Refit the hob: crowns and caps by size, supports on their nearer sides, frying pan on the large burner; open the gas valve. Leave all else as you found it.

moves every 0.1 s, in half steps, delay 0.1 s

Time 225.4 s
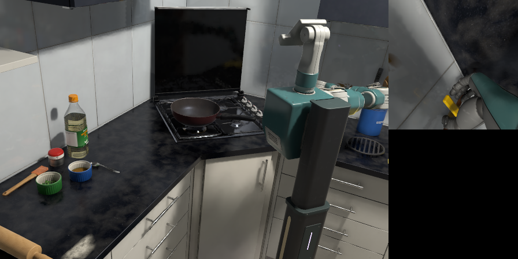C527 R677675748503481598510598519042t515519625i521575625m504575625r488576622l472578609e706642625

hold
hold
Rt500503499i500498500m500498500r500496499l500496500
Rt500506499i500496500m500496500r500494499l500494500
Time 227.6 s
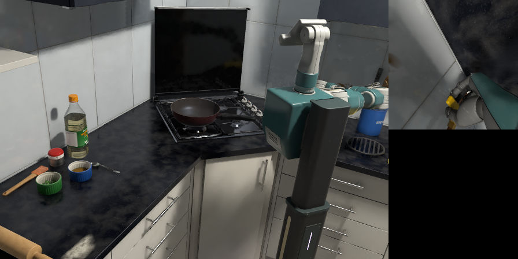C527 R677675748503481598510598519010t516536624i521558625m504563625r488561622l472558609e706642625

Ri500491497
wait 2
R497496497497500497500
R499492496496500491500
R499486496492500485500
R497480497491502482500
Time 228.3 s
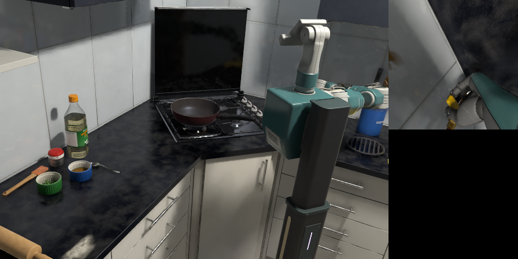C527 R677674748502484599516598515010t516537623i521559625m504564625r488561622l472558609e705642626

R497474497488502474500
R495468497486500468500t500514495i499487496m501493498r500496499
R494466499484500467500
R492466500484500467500
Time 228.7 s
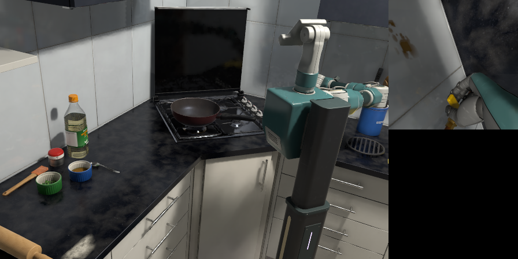C527 R676670748500495600537593504010t516538623i521560626m504564626r487561622l472558609e703640629

R492466500486502466500
R490468500486502466500e478488526
R488470503484502467500
R486472503484500467500
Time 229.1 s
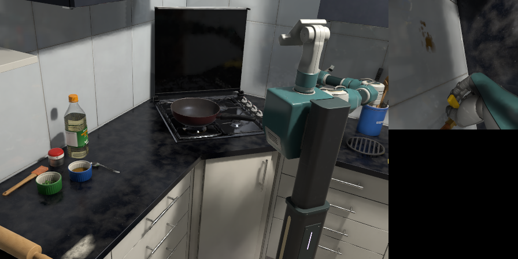C527 R674665749500508600558581494009t515538623i521560626m505564626r487561622l472558609e699638634

R486474503484500467500
R484474504484502467500
R483476504486502466500
R481478505485502465500
